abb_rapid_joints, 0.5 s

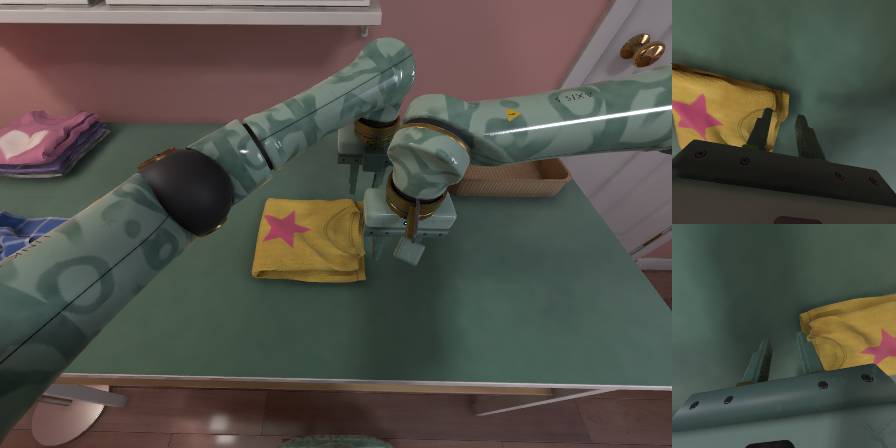R joints 112 31 -105 119 -113 88 -119, 421 -88 79, 2 5 -100, 0 100 5, 35. L joints 88 -10 -66 52 107 -130 -77, 570 -55 79, 1 5 -100, 0 -100 -5, 33. Torso joints 249. Base. Head 0 52. Camera 180 0 456, 62 0 -78, 0 -100 0
T_ROB_R: MoveAbsJ [112.1,30.9,-105.2,119.0,-113.4,88.1,-119.3], vmax, fine, tool0;
T_ROB_R: g_MoveTo 35.3;
T_ROB_L: MoveAbsJ [87.6,-10.4,-65.9,52.0,106.8,-129.8,-76.8], vmax, fine, tool0;
T_ROB_L: g_MoveTo 32.9;
Set_torso [248.5];
Set_base [0.0,0.0,0.0];
Set_head [-0.1,51.6];

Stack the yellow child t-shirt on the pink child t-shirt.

T_ROB_R: MoveAbsJ [116.8,33.5,-105.5,121.8,-110.9,92.7,-121.9], vmax, fine, tool0;
T_ROB_L: MoveAbsJ [88.7,-4.2,-64.1,59.8,113.1,-133.0,-73.5], vmax, fine, tool0;
T_ROB_L: g_MoveTo 35.9;
Set_base [0.0,-0.2,0.0];
